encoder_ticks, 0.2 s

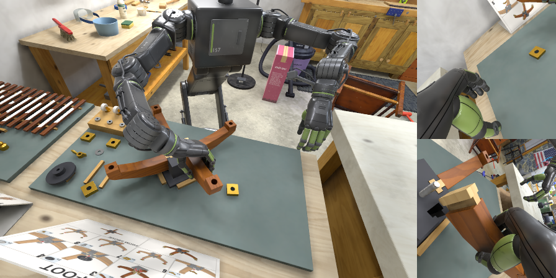R joints 73 38 -60 52 111 -85 -109, 599 -250 896, 33 18 -93, -36 93 5, 27, tips 14 25 124, 19 68 125, 3 66 125, -13 65 121, -28 65 109. L joints 91 37 -89 90 74 -58 27, 584 104 943, 1 1 -100, -86 51 0, 59, tips 15 -10 124, 21 -83 125, 4 -84 125, -12 -84 122, -27 -83 111. Torso joints 368. Base. Camera 922 -345 1385, -65 24 -72, 28 96 7
2875,2484,1360,2636,3315,1077,810,27,14,25,124,19,68,125,3,66,125,-13,65,121,-28,65,109,3083,2466,1036,3071,2895,1392,2351,59,15,-10,124,21,-83,125,4,-84,125,-12,-84,122,-27,-83,111,368,0,0,2048

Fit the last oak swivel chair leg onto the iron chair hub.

2862,2485,1361,2617,3350,1090,729,12,19,79,93,20,38,112,5,50,118,-12,57,119,-28,61,108,3083,2466,1036,3071,2894,1392,2351,59,15,-9,124,21,-84,125,4,-84,125,-12,-84,122,-28,-87,109,369,0,0,2048
